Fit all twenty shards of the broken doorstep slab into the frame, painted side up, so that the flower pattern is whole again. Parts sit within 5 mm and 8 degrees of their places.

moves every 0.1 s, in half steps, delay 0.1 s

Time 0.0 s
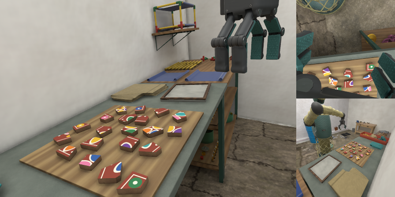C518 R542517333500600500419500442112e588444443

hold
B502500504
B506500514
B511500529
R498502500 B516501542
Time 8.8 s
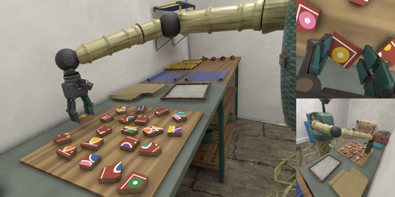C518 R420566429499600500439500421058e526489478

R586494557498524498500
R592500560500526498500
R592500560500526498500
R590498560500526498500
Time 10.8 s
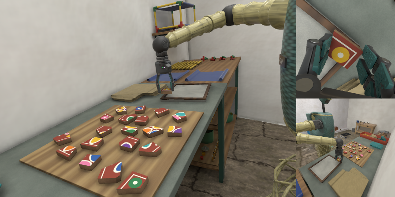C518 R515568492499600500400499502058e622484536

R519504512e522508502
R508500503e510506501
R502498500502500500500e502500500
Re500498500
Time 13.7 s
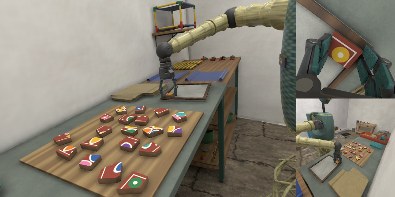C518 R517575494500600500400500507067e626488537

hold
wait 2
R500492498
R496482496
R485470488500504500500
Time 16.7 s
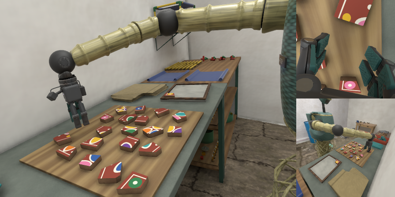C518 R415568413501600500451500587070e518488464

R455516467502512502500
R468510479502508502500
R481506488500506502500
R492502497
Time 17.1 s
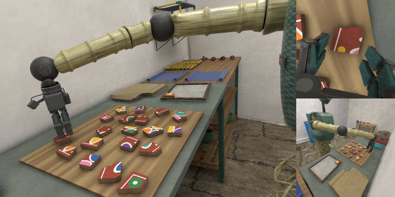C518 R407570406501600500458500591070e514491455

hold
hold
hold
hold
R500500502
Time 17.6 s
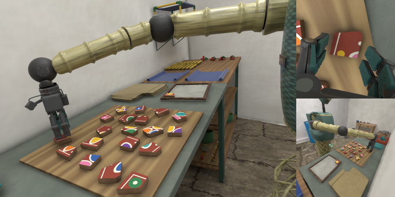C518 R406571406500600500459500591070e513492454

R500502502
hold
hold
hold
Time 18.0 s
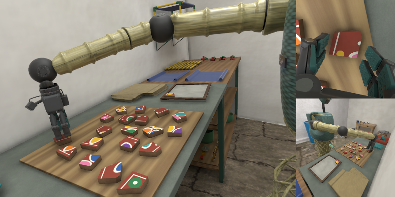C518 R406571406500600500459500591070e513492454

R502502500
R502508500
R502516498
R502520498
R502518498
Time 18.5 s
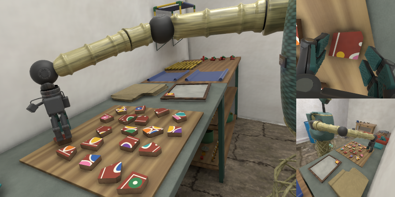C518 R406574406500600500459500591070e513493454

R500512500
hold
hold
R500500498500498500477
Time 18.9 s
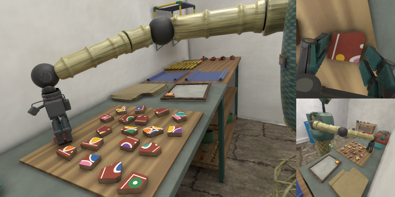C518 R406576406500600500459500591070e513494454

hold
hold
hold
hold
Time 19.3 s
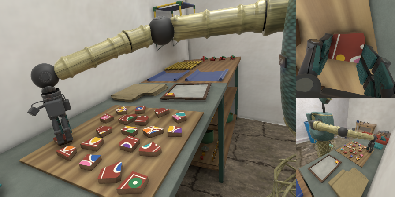C518 R406576406500600500458500591058e513494454

hold
R500490500
R502478502
R509460507500502500500
R521450512500504500500
R539456526500508500500
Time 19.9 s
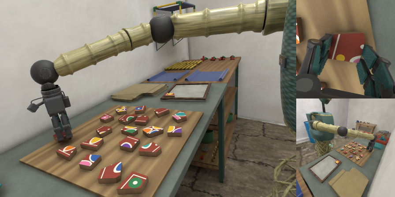C518 R407572406500600500459500591058e514492455

R560472539500512500500
R577486550498514500500
R588496558498516498500
R592498562500518498500
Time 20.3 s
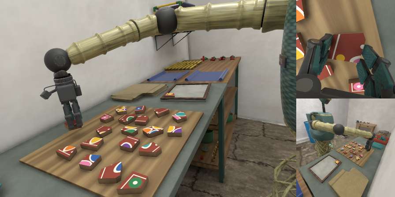C518 R421565416499600500468500595058e526482477

R594498562500518498500
R594498562498518498500e571490588
R594500560498518498500
R594502562500518498500
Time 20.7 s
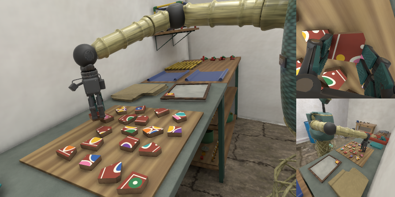C518 R439565427499600500479500598058e537479492

R596500562500518498500
R594498560500516498500
R594500560500516498500
R594498562500518498500e588498562
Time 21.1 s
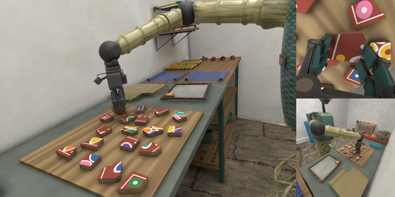C518 R460565441499600500492500600058e555476508

R594500562500518498500
R594500560500518498500
R594500562500518498500
R594498560500518498500
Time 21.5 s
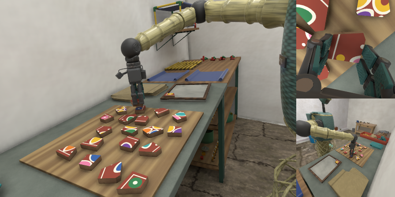C518 R481565454499600500505500600058e576475521

R596500560500518498500e606510543
R594498562500518498500e610514540
R594500562500518498500e613514534
R594502562500518498500
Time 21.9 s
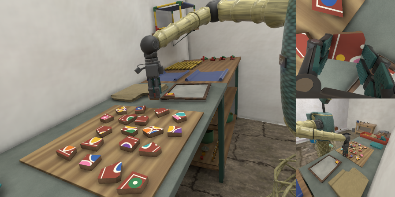C518 R501565468499600500519500598058e599477531

R592504560500516498500
R586506557500516500500
R579510551500516500500
R566510541500512498500
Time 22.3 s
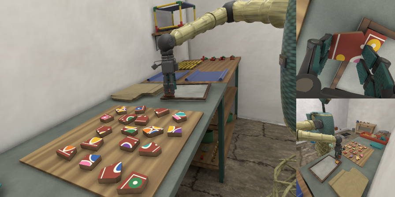C518 R522566481499600500531500595058e625481536

R551512532500510498500
R532508521
R519504514502504498500
R510502505
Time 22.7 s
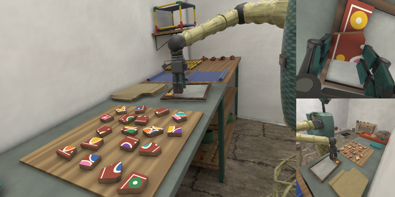C518 R533568489499600500538501592058e640485536

hold
hold
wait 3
R498498498
hold
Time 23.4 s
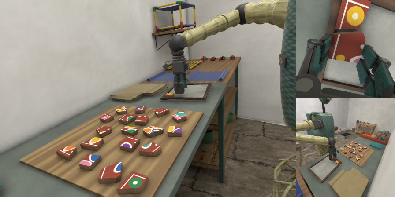C518 R534569489500600501539499592058e641485536

hold
R500498498
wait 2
R500502498
R500508498
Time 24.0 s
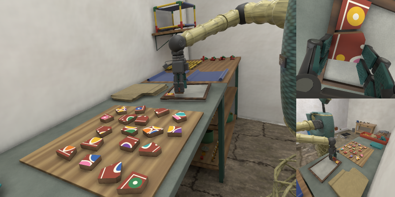C518 R534569489500600500539499592058e641485536

R500510500
R500510500
R500510498
R500510498
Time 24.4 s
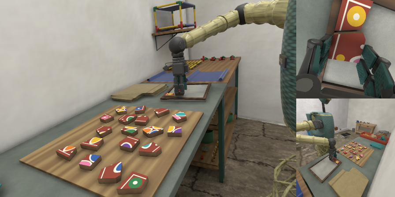C518 R534571489500600500539500592058e641485536

R500510498
R500508500
R500508500
R500510498
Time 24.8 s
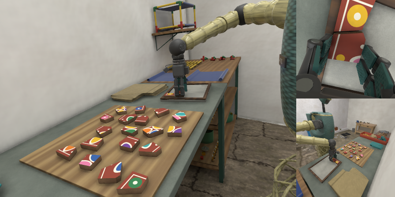C518 R534574489500600500539499592058e640486537

R498508498
R498504498e502508502
R500502498
hold
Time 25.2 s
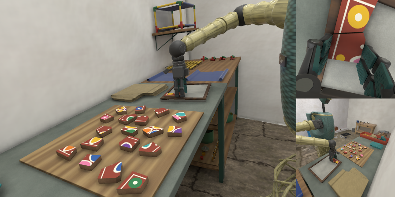C518 R534575489500600500539499592058e640487537

hold
R500498500500500500510
R500500500500500500505
hold
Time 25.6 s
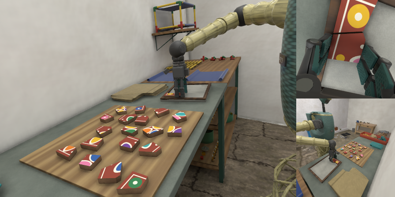C518 R534576489500600500539500592067e640487537

hold
hold
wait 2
R500490498
R498480496
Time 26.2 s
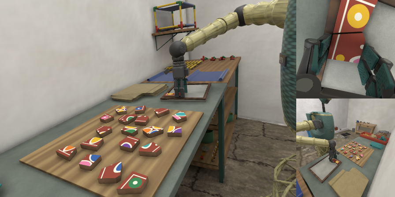C518 R534576489500600500539500592063e640487537

R490468485
R479460470500500500497
R465466450
R455478433500498500500
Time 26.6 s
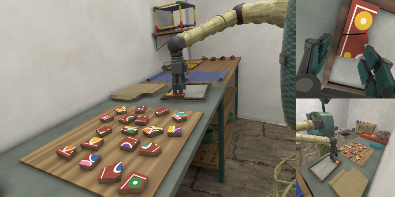C518 R531568485500600500539500592060e637485537

R444490418
R439496411500498500500
R437498409500498500500e387482480
R439500409500498500500e388488474
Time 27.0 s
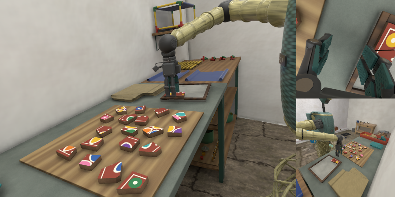C518 R517566464500600501538499593060e609478533

R439500409500496500500e387486468
R437498409e391486464
R437500407498498502500e394492459
R439500409498498502500e396496453
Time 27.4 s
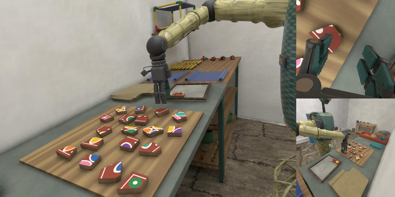C518 R505566446501600501536499593060e590475527

R437498409500498502500e399494449
R437500409500498502500
R437500409
R439498409500498502500
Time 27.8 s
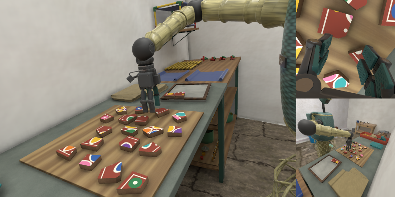C518 R489566424500600501535499594060e562473512

R439498409500496502500e414504435
R437500411
R437500409498498500500
R439500409
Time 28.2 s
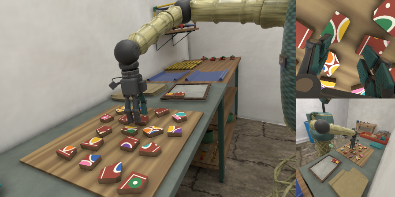C518 R477566406500600501533499594060e547474500

R439500409500496502500e432510424
R439500411e436514423
R437502411500498502500
R439504411500498502500
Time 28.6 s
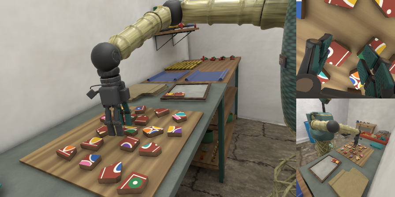C518 R461567383500600501531499595060e527476478

R443508416
R448512424500498502500
R456514439
R467514452498498502500
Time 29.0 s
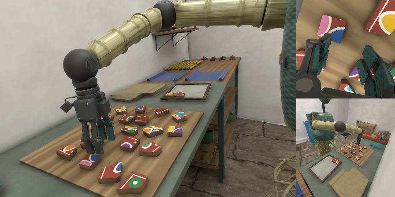C518 R450569366500600501530499595060e517480460

R477510469
R486506482
hold
hold
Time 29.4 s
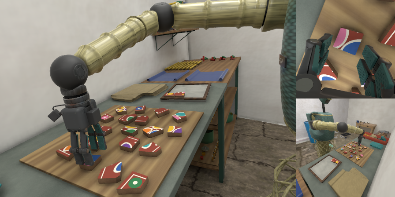C518 R446571361500600500529500596060e515482455

hold
hold
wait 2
R500500502
hold
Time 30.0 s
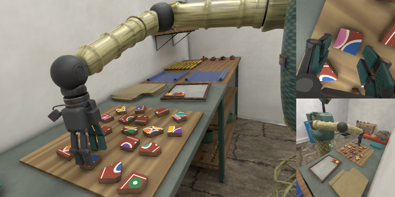C518 R447571362500600500529500596060e515482455

hold
hold
R500504498
R500508500
R500516500
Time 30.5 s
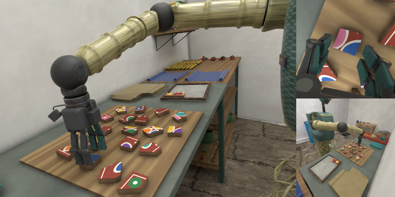C518 R446571362500600500529500596060e515482455

R500520500
R500518498
R500512498
hold
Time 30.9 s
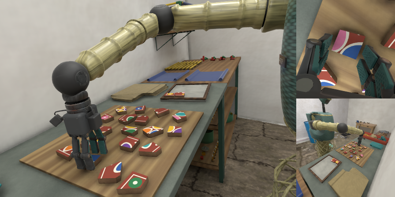C518 R446575362500600500529500596060e514484455

hold
R500500500500500500477
hold
hold
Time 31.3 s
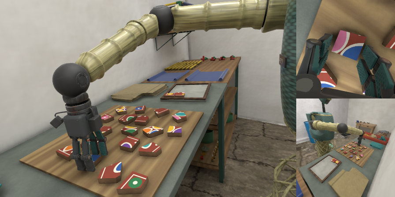C518 R446576362500600500529500596060e514484455

hold
hold
hold
R500490500e502502504
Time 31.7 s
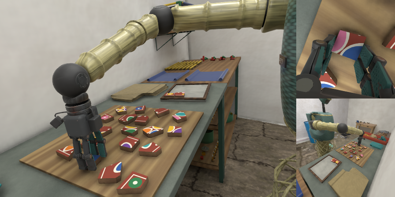C518 R446576362500600500529500596048e514484455

R502478502
R507462509500498500500
R512450519500494500500
R524458539500488500500
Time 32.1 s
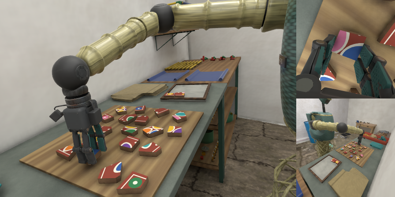C518 R448568364499600500527500596048e516481458

R536472556500482500500
R547486573500478500500
R554496584500474498500
R555500588500472498500e553500586
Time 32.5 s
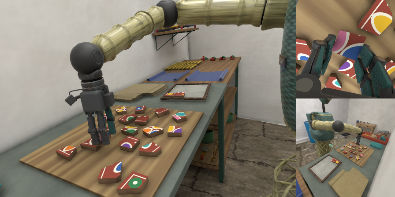C518 R458565379499600500511500599048e525476474

R557500590500472498500e557502584
R559500591502474498500e562496581
R557500590502474498500
R557500590500472498500
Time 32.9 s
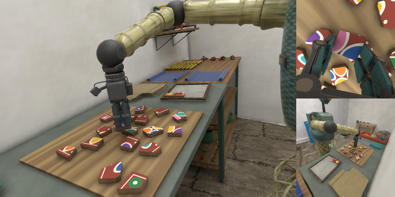C518 R470565399499600500490500599048e539476493

R557500590500472498500
R557500590500472500500e579502573
R557498590500472500500e583504569
R557498590502472498500e586502565
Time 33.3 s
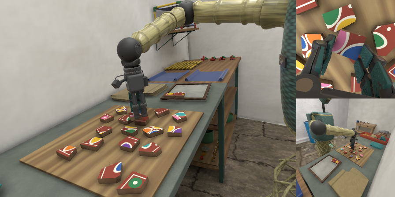C518 R481565417499600500471500596048e552476505

R557500590502472498500e588504562
R557500588500474498500e589504556
R557500588500474498500e593504552
R557500590500472498500e597504548
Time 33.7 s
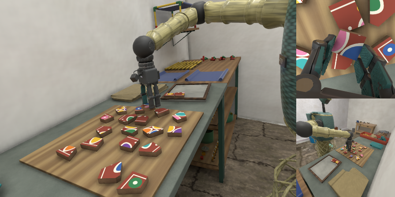C518 R494565437499600500452500588048e572477519

R555498590502472500500e600510545
R555498588502474500500
R557500586500474498500
R557498588500472498500
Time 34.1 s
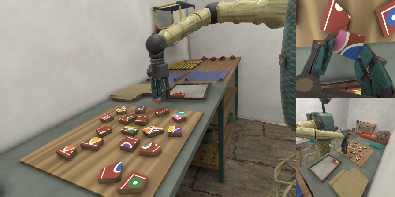C518 R508565459499600500432500574048e600479531

R557498588502472498500
R557500588502472500500e603520519
R555500588500474500500e603526515
R557500588500474498500
